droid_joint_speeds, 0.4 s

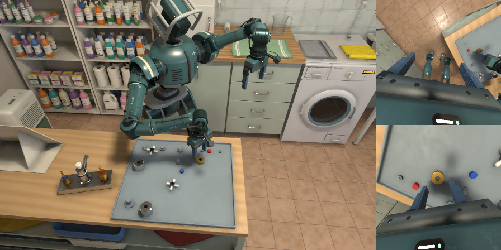R joints 69 45 -64 99 77 -102 48, 476 -225 933, 0 0 -100, 3 -100 0, 53. L joints 122 18 -96 69 -63 104 -127, 494 86 1192, 0 0 -100, 0 -100 0, 110. Torso joints 382. Base. Camera 1053 -779 1837, -56 48 -68, 66 75 -2

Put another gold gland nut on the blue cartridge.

[-0.08, -0.03, -0.04, -0.06, -0.08, 0.09, -0.04, 0.52, 0.00, 0.00, 0.00, 0.00, 0.00, 0.00, 0.00, 0.00, 0.000, 0.000, 0.000, 0.000]
